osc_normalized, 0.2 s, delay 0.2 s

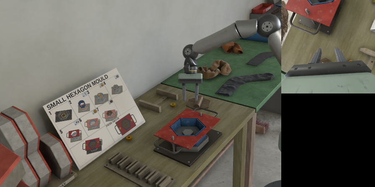R 240 -489 890, 39 21 -90, 47 -89 0, 46. Base. Camera 1370 288 1660, -63 -62 -46, -65 75 -11

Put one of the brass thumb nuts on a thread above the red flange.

[-0.017, -0.147, -0.031, -0.099, 0.125, 0.148, 0.17, 0.000, 0.000, 0.000]
